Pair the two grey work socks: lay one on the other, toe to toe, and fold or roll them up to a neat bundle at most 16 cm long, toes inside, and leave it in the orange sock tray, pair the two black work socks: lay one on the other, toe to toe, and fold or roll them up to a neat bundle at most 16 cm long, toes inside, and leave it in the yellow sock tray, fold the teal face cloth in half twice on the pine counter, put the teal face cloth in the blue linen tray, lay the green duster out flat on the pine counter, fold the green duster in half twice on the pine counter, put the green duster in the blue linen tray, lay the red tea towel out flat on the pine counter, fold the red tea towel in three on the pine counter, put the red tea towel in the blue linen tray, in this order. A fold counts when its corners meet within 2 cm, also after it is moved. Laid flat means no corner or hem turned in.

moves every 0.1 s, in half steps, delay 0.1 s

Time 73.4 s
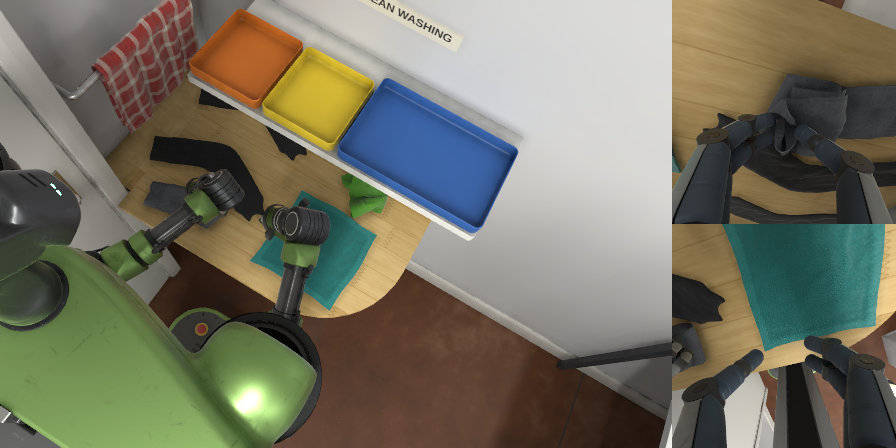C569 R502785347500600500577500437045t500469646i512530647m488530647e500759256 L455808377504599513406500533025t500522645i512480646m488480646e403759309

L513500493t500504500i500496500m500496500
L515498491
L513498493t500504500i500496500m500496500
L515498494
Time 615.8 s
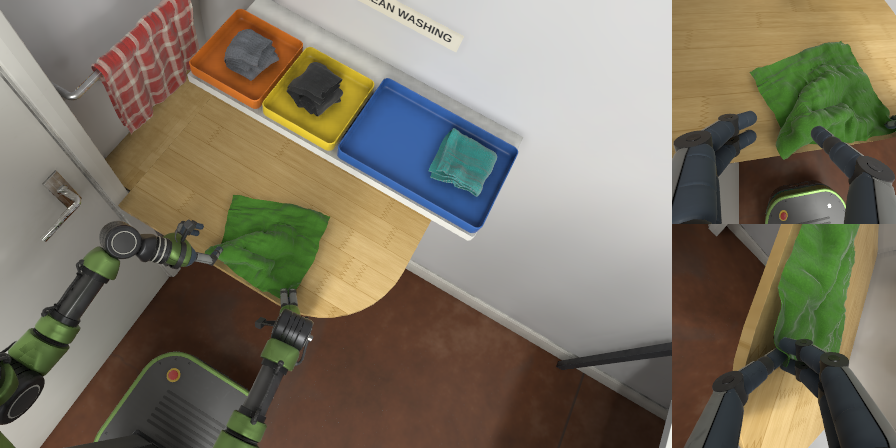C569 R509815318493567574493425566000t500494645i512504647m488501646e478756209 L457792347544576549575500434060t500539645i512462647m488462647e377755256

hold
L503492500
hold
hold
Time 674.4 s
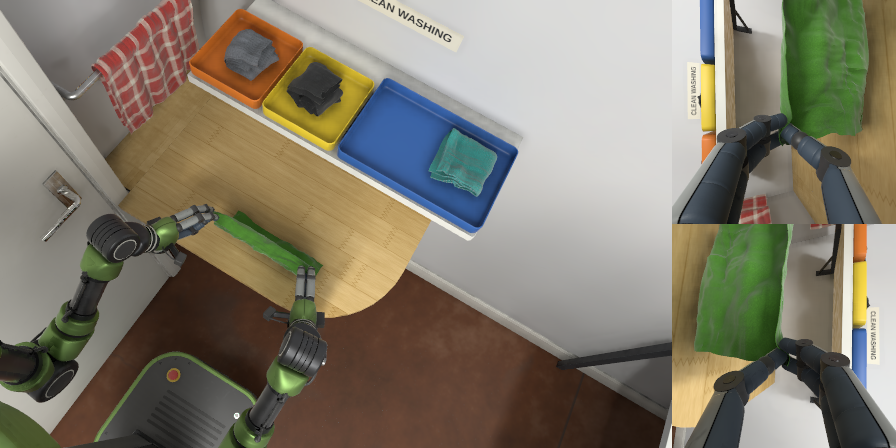C569 R519763321504529595500404529000t500495646i512504647m488503647e480779213 L462762353577530556476595482000t500504647i512495647m488495648e383779267

R535426505516502500500 L533424507509502489500
R534432502516502500500 L536432503509502489500
R535442498516504500500 L534442499507502488500
R533454494513504500500 L535454495509502486500
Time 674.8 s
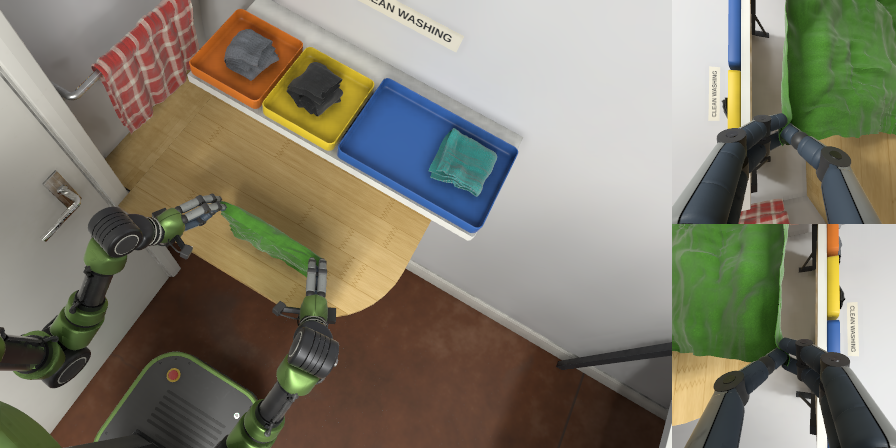C569 R525752322505522597501402522000t500495646i512504647m488503647e484779219 L468751354579523557481597487000t500504647i512495647m488495648e388779274

R534464489513504500500 L533464491507500488500
R538472485 L537472483506500492500
R542478480508502499500 L542478480505500494500
R551482475 L549482475504500495500
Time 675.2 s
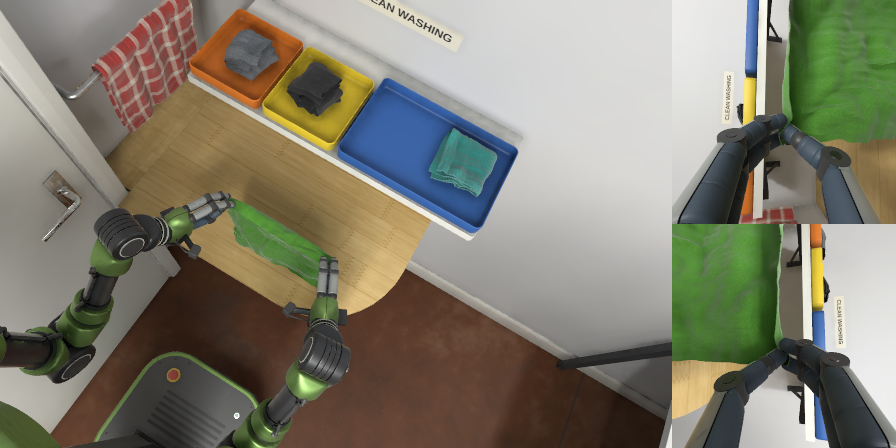C569 R531747320506517598501401517000t500495646i512504647m488503647e486779221 L474746352580517557486599490000t500504647i512495647m488495648e390779275

R557484471506504499500 L555484473504500495500
R563484466506504499500 L562486468504500495500
R567486462506504499500 L567486462
R572488458 L572490458504502495500
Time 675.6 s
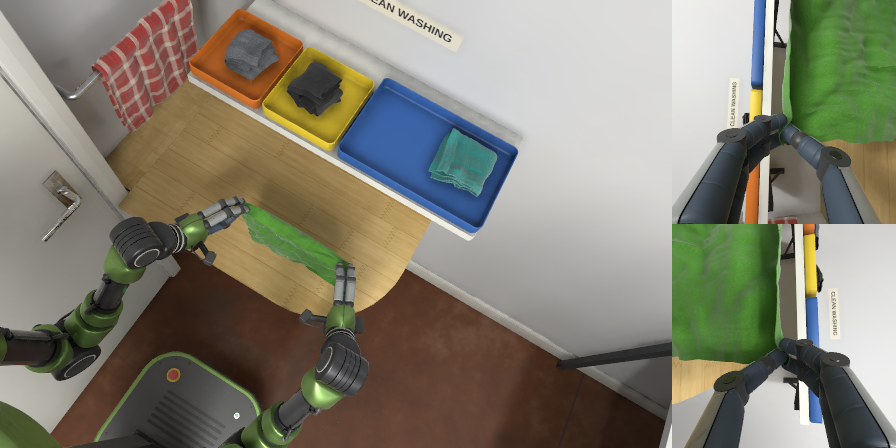C569 R539745317508514599501401514000t500495646i512504647m488503647e488779222 L482744349581514558488599492000t500504647i512495647m488495648e392779276

R574492457504502498500 L574490457
R572494458504502498500 L572492458
R564496462 L564494462503500497500
R552496468503502500500 L551496469
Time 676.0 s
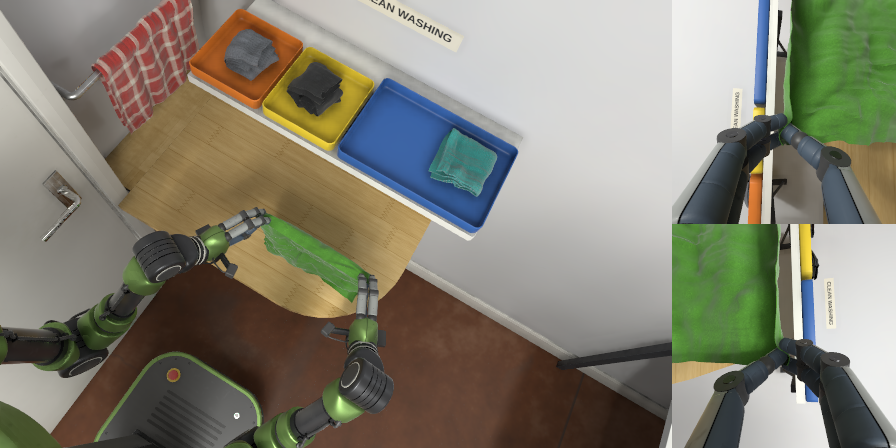C569 R552743310509512599500401512000t500495646i512504647m488503647e493778223 L495743342581512557490599494000t500504647i512495647m488495648e398778278

R537496476503502500500 L536498475
hold
L506498492
hold
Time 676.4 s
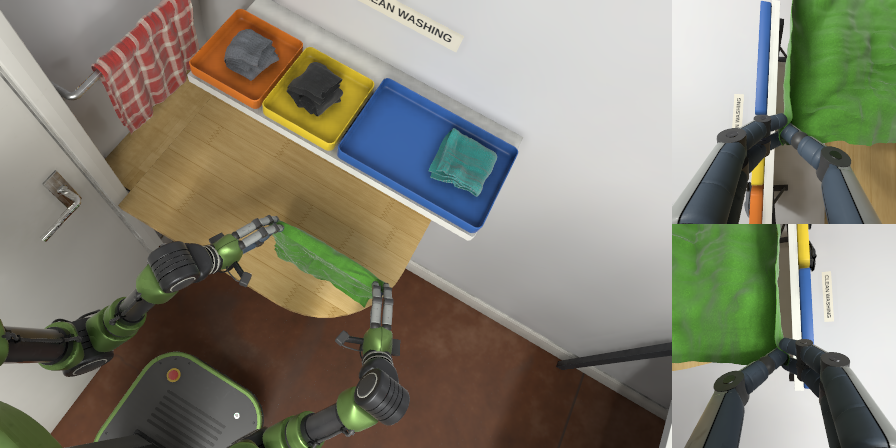C569 R557743307509510599501401510000t500495646i512504647m488503647e495778223 L499743339581511558491599494000t500504647i512495647m488495648e400778278

R498498499
hold
hold
hold
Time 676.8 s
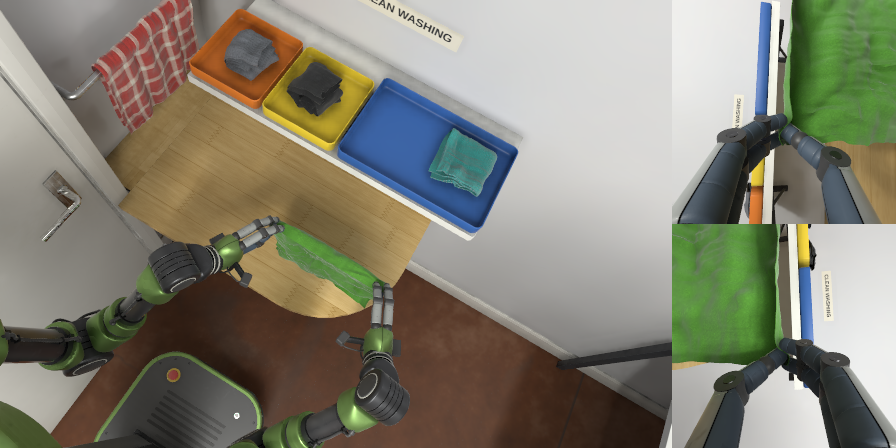C569 R557743307510510599501401510000t500495646i512504647m488503647e495778223 L500743339581511558491599494000t500504647i512495647m488495648e400777278

hold
hold
L496500499
hold
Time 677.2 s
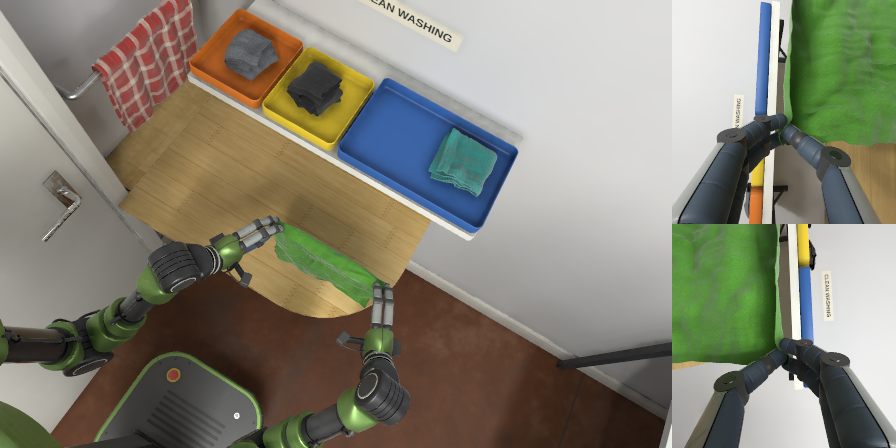C569 R557743307510510599501401510000t500495646i512504647m488503647e495778223 L499743339581511558491599494000t500504647i512495647m488495648e400778278

hold
L496498499
hold
hold
hold
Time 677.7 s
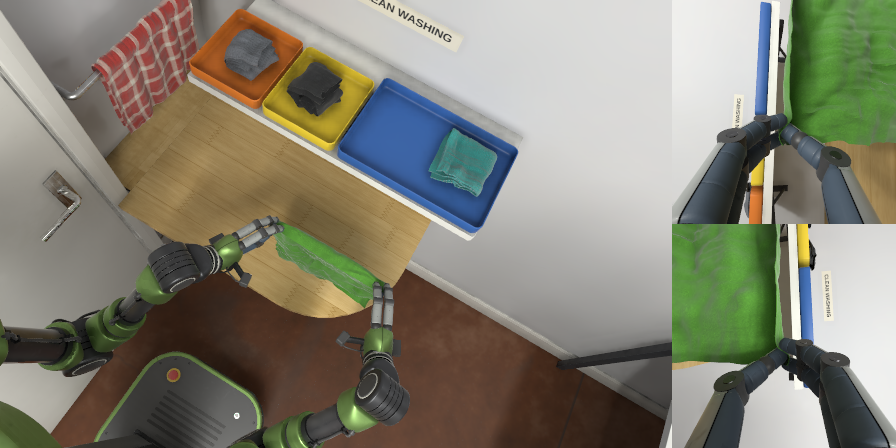C569 R557743307510510599501401510000t500495646i512504647m488503647e495778223 L499743339581511558491599494000t500504647i512495647m488495648e400778277

hold
hold
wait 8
R498504499 L497504500
R499512502497500500500 L499512502499500502500
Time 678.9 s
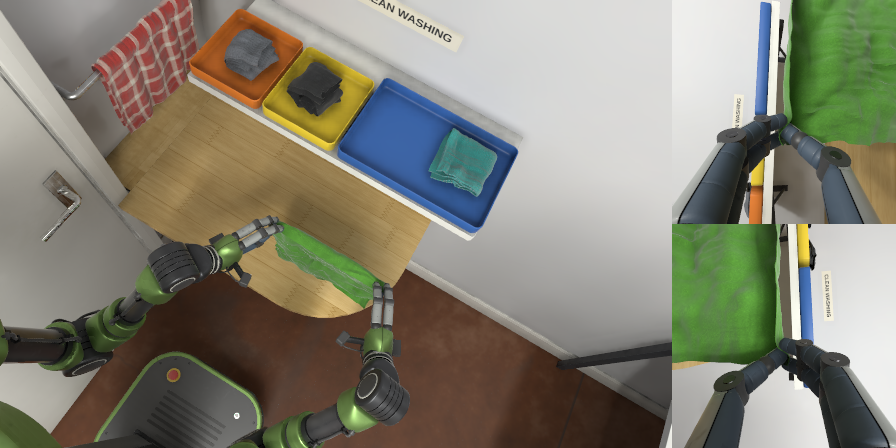C569 R557743307510510599501401510000t500495646i512504647m488503647e495778223 L499743339581511558491599494000t500504647i512495647m488495648e400778277

R500524503 L500524503
R501532506494500501500 L502532507496500505500
R502540510492500501500 L502540510496500505500
R504544514492500501500 L504544514495500506500
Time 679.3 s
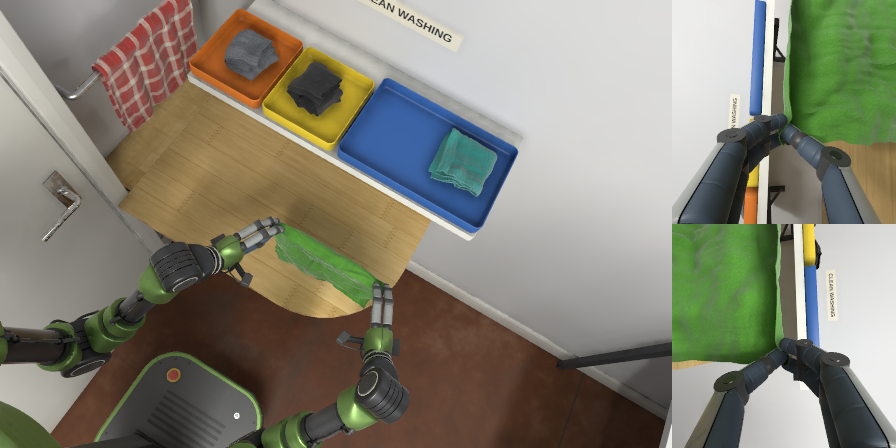C569 R558748308510513599501401513000t500495646i512504647m488503647e494778223 L500747340581513557489599493000t500504647i512495647m488495648e399778277

R509544518492500501500 L507544516494500508500
R511540522492500501500 L511540522494500508500
R513536526490500500500 L513536526494500508500
R516532531490500500500 L516534531495500506500
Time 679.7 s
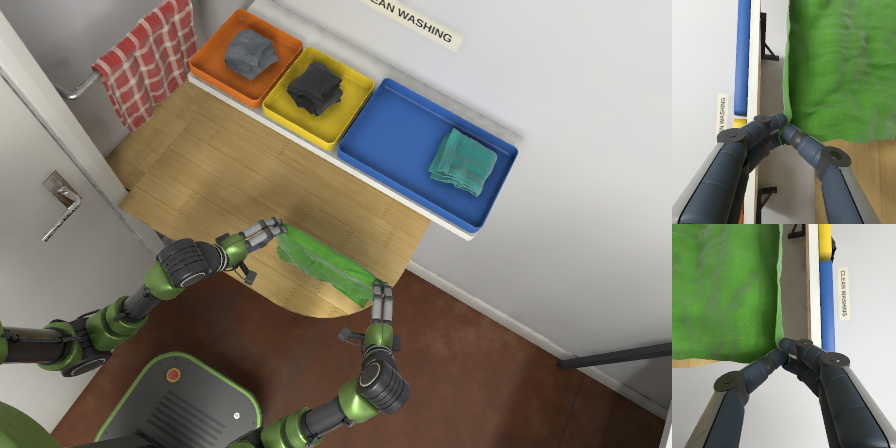C569 R559754310509517598501401517000t500495646i512504647m488503647e494778223 L501754343580518557486598490000t500504647i512495647m488495648e399778277

R519530536490500500500 L519530536495500506500
R521526540492500501500 L521528540495500506500
R523524542492500501500 L522526543495500506500
R524524543492500501500 L523524545495500506500
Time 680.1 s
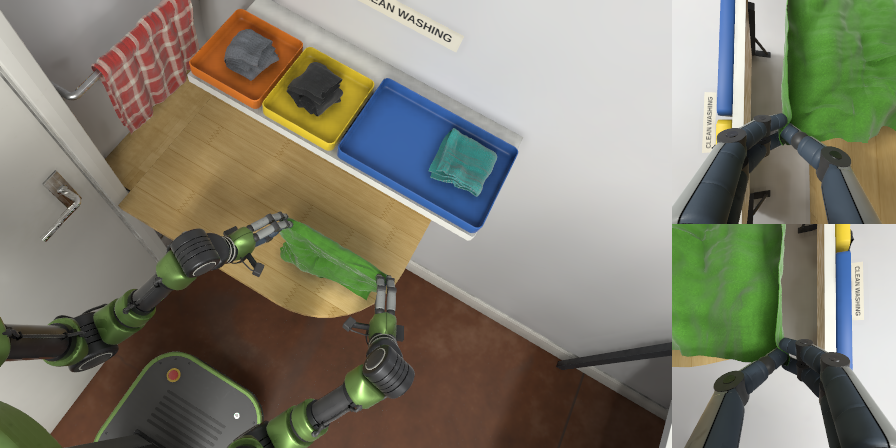C569 R563760317509522597502403522000t500495646i512504647m488503647e498777227 L505759349580523556482597487000t500504647i512495647m488495648e403777281

R523524542492500501500 L522526543495500509500
R521526540489502501500 L522524543495500509500
R521526540489502501500 L520526542495500509500
R521526540489500501500 L521526540494500508500
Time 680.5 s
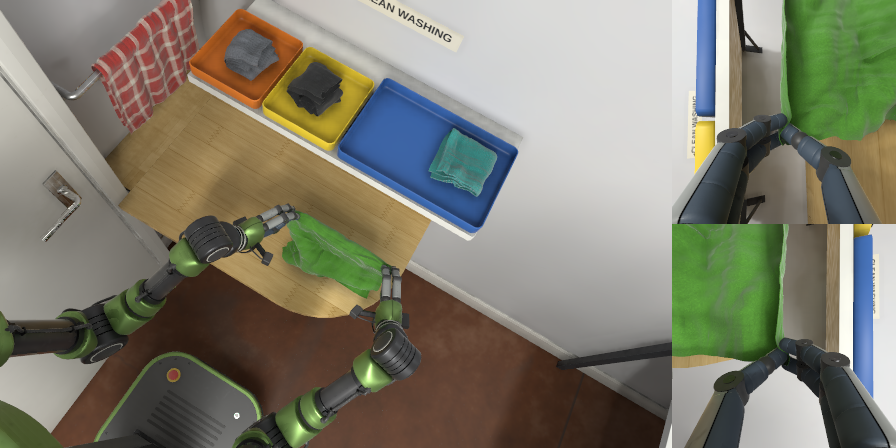C569 R566763323509527596502404527000t500495646i512504647m488503647e501776230 L509763355579527556478596485000t500504647i512495647m488495648e407775284

R521526540490500500500 L520526539494500508500
R521526540490500500500 L520526539494498508500
R521526540490500500500 L520526539494500508500
R521524540489500501500 L521526540494500508500
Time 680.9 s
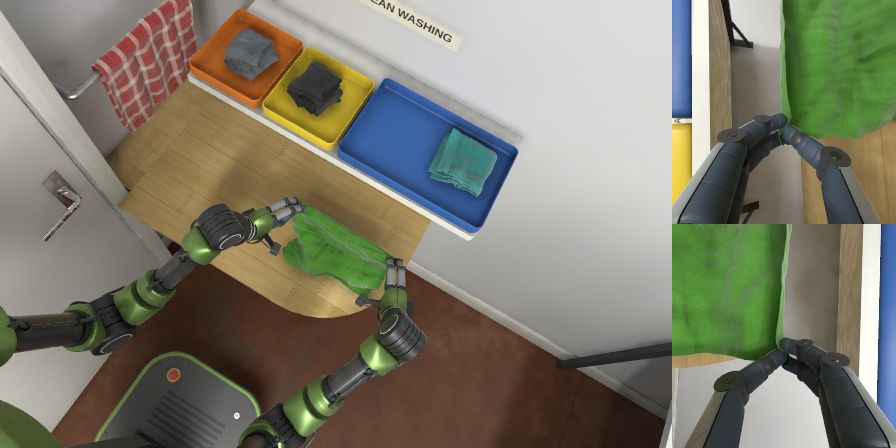C569 R571768330509533594503406533000t500495646i512504647m488503647e506773235 L513768362577533555473594481000t500504646i512495647m488495648e412773290

R520526539489500501500 L521526540494500508500
R520526539489500501500 L521526540494500511500
R520528539489500501500 L520526539494500511500
R520526539490500500500 L520528539495500509500
